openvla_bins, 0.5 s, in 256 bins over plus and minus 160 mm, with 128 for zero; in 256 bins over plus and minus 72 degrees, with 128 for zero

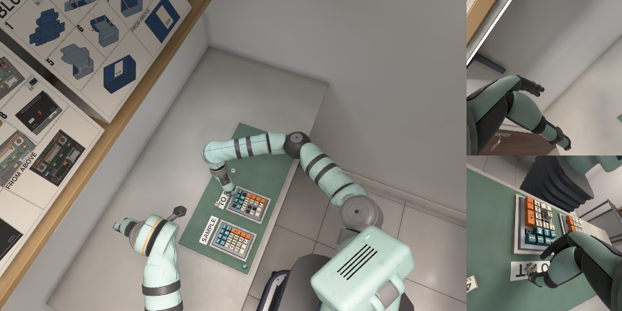R -21 129 1307, -3 34 94, 43 85 -30, 18, tips 13 18 105, 13 60 105, 6 37 62. L -224 195 819, 2 46 89, 92 34 -20, 81, tips 13 10 103, 18 -89 104, 3 -90 105. Base. Camera 2113, -3 -46 -89

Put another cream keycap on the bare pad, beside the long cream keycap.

127 129 131 129 131 133 58 128 128 128 128 128 128 128 128 128 128 128 128 128 128 128 255 128 128 128 128 128 128 128 128 128 128 128 128
